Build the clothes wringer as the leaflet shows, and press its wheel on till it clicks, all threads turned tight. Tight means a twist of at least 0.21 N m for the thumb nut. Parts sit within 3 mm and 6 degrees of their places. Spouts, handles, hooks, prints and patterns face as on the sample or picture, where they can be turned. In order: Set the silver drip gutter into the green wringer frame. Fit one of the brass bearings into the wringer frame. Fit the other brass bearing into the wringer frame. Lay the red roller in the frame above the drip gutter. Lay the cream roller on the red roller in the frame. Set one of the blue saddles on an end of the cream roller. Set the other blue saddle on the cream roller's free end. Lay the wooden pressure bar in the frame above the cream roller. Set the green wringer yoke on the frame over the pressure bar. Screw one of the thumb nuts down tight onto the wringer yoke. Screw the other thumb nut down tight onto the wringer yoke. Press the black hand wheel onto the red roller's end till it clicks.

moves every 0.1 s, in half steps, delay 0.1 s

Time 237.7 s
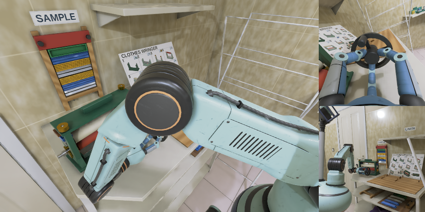C537 R496609352561498579550578463029t500478646i519511646m481511646e500534304

B500539499
B500540500
B499540500
B499540500
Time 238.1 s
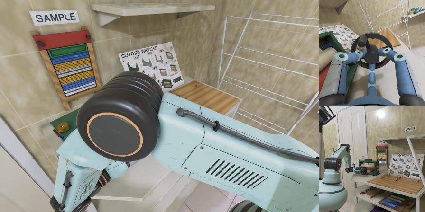C537 R483610341561498579550578463029t500478646i519511646m481511646e488534292

B499540500
B499540500
B499540499
B500539499
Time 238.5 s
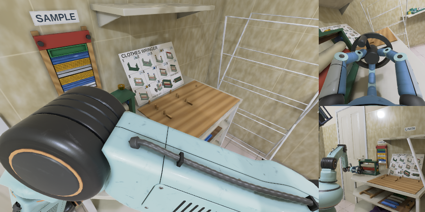C537 R471610329561498579550578462029t500478646i519511646m481511646e475534280

B500538500
B499538500
B499536500
B499535500
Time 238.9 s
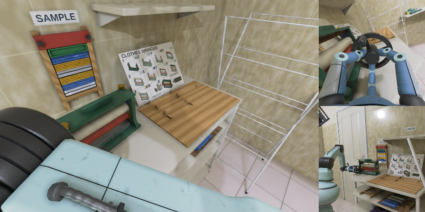C537 R459610317562498579550578462029t500478646i519511646m481511646e463534269

B500534500
B500533500
B499532500
B499530499
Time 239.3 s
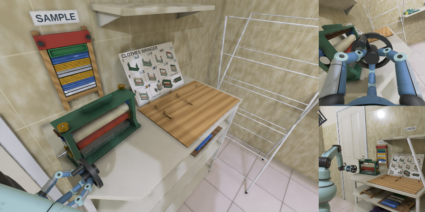C537 R448610307562498579550578462029t500478646i519511646m481511646e452534258

B500528499
B500526500
B500524500
B499522500
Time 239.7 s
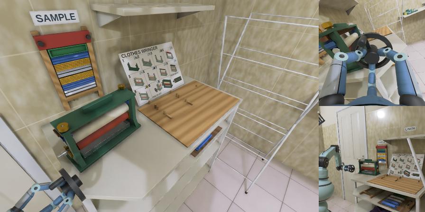C537 R439610299562498579550578462029t500478646i519511646m481511646e443534250

B499520500
B500518500
B500516500
B500513500
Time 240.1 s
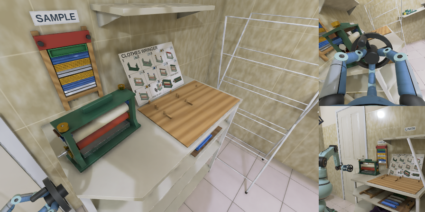C537 R432609292562498579550578462029t500478646i519511646m481511646e436534244

B500511500
B500508500
B500506500
hold
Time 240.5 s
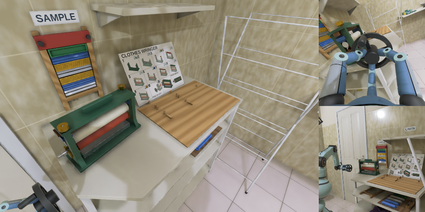C537 R428609289562498579550578462029t500478646i519511646m481511646e433534240

hold
hold
hold
hold
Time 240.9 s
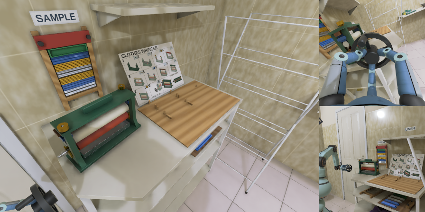C537 R428609289562498579550578462029t500478646i519511646m481511646e432534240

R489502509
R476502522
R462504533
R451506542
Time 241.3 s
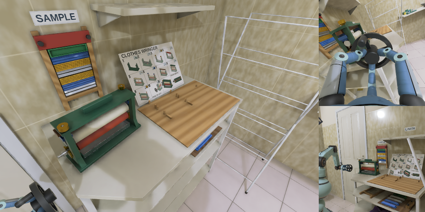C537 R425610291562498579550578462029t500478646i519511646m481511646e432536241

R440508550500498500500
R434510555500498503500
R440510553
R450510550
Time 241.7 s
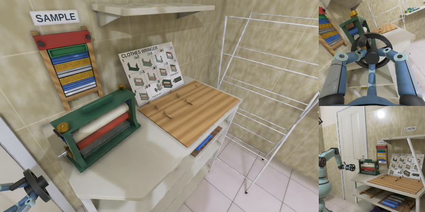C537 R413612301562499579549578462029t500478646i519511646m481511646e430545245

R470506542
R488502530500496500500m533479475
R497502515
R499500506
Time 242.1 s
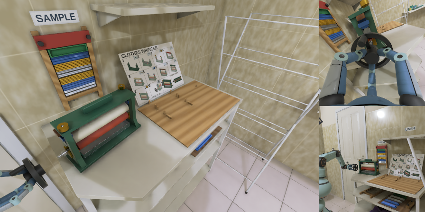C537 R406613310561499579549578462029t500478646i519511646m481511646e429553249

hold
hold
hold
R503500503
R506500508
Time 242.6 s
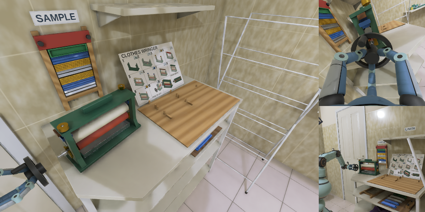C537 R406613311561499579550578463029t500478646i519511646m481511646e429553249

R508500509
R508500509
R506500508
R506500508500502500500
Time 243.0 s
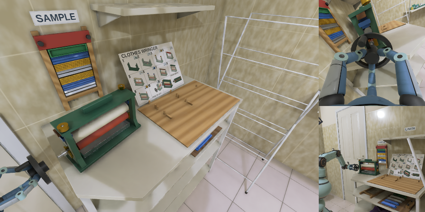C537 R407613313561499580550578463029t500478646i519511646m481511646e430552250

R506500508
R508500509
R508500509
R508500509
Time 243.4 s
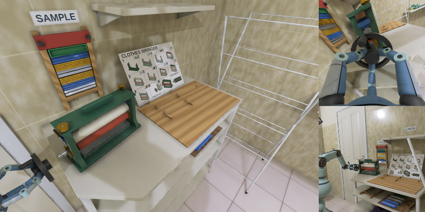C537 R409613315561499579549578462029t500478646i519511646m481511646e430551252

R506500508
R506500508
R506500508
R506500508
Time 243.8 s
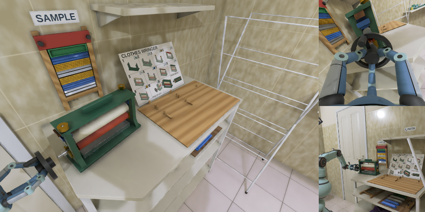C537 R410614316561499579549578462029t500478646i519511646m481511646e431551253

R508498509
R508498509
R506500508
R506500508
